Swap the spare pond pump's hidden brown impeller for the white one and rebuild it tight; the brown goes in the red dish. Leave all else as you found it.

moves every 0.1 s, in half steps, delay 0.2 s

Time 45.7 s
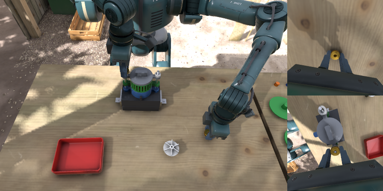C554 R487614356500600500493500400028e430533398 L563654318500600500484500401028e600578379

L500500500500500500500
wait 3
R500500498500450500500 L500500500500500500510
R500500498500400500500 L498496500500500500514
R500500498500378500500 L498476502
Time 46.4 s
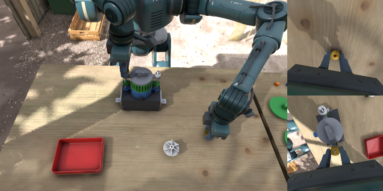C554 R487614356500600500517500402028e429534397 L563654318500600500484500401034e600577379

R500500498500378500500 L495450508
R500500498500378500500 L489420521
R500500498500378500500e478534471 L486404531500508500500
R500500498500378502500 L486424531500544500500
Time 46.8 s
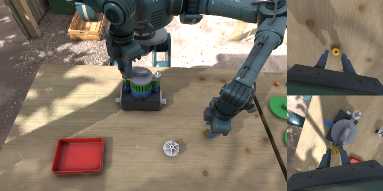C554 R487614356500600500588500452028e421542390 L562641321500600499484499401042e602573382

R500500498500376502500 L488450527502582500490e507482516
R500500498500378502500 L488466527502602500500e507490512
R500500498500380502500 L484466531500608500500e511494513
R500500498500380502500 L483464539500608500500e515496515
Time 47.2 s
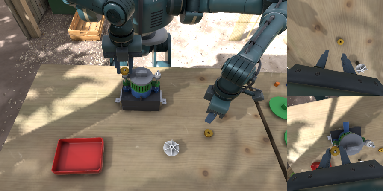C554 R487614356500600500592500539028e417549384 L558630328500600500431500428032e604568386

R502500498500378502500 L479460546502608502500e513494515
R502500498500378500500 L477458550502608502500e511492515
R502500498500380500500 L477460550500608500500e511494513
R502500498500380500500 L477458550500610500500e509494511
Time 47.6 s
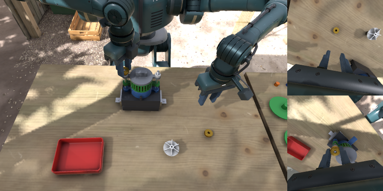C554 R487614356500600501527500596028e416556380 L554621338500600500400500500032e607567389

R502500498500378500500 L475458550500610500500e507494510
R502500498500380500500 L477460550502608500500e503494508
R502502498500380500500 L477460550502608500500e503494508
R502502498500378500500 L477460550500606502500e500494506
